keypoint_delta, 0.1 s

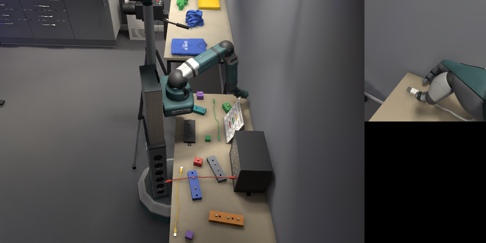R 473 1375 1568, -2 87 48, 100 4 -4, 16, tips 15 25 124, 15 69 126, 7 43 74. Base. Camera 1423, 1 73 69, 100 -2 0

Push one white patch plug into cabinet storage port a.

R500517509503501497494500499t499500500i500500500m500500500 B500500500
